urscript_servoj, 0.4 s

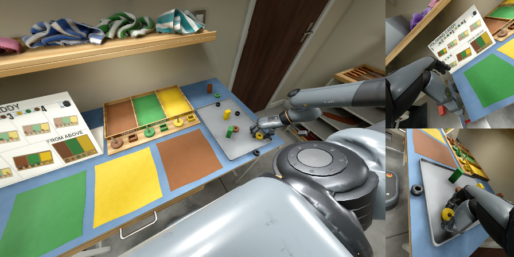R joints 57 120 -102 105 163 -40 -101, 315 -514 841, 1 1 -100, 68 73 1, 34, tips 17 18 124, 25 67 125, 6 69 125, -13 40 59. L joints -42 60 71 122 91 -86 -4, 320 566 1106, 1 0 -100, -100 1 -1, 96, tips 17 13 122, 29 -106 123, 6 -107 125, -18 -107 121. Torso joints 644. Base. Head -26 52. Camera 118 -33 1392, 56 -27 -78, -44 -90 0
servoj([0.9935, 2.0988, -1.7731, 1.8387, 2.8468, -0.7042, -1.7595]) # right
rq_move(165) # right
set_thumb([0.017, 0.018, 0.124]) # right
set_index([0.025, 0.067, 0.125]) # right
set_middle([0.006, 0.069, 0.125]) # right
set_ring([-0.013, 0.040, 0.059]) # right
servoj([-0.7367, 1.0558, 1.2387, 2.1332, 1.5927, -1.5027, -0.0627]) # left
rq_move(0) # left
set_thumb([0.017, 0.013, 0.122]) # left
set_index([0.029, -0.106, 0.123]) # left
set_middle([0.006, -0.107, 0.125]) # left
set_ring([-0.018, -0.107, 0.121]) # left
set_torso([0.644])
set_base([0.000, 0.000, 0.0000])
set_head([-0.4518, 0.9023])

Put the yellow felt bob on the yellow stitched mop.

servoj([1.0173, 2.2171, -1.6992, 1.9194, 2.7618, -0.7699, -1.6384]) # right
rq_move(205) # right
set_thumb([0.018, 0.034, 0.121]) # right
set_index([0.024, 0.060, 0.123]) # right
set_middle([0.006, 0.060, 0.122]) # right
set_ring([-0.013, 0.042, 0.057]) # right
servoj([-0.7368, 1.0553, 1.2390, 2.1327, 1.5930, -1.5028, -0.0635]) # left
set_base([0.000, 0.000, -0.0002])
set_head([-0.4491, 0.9014])
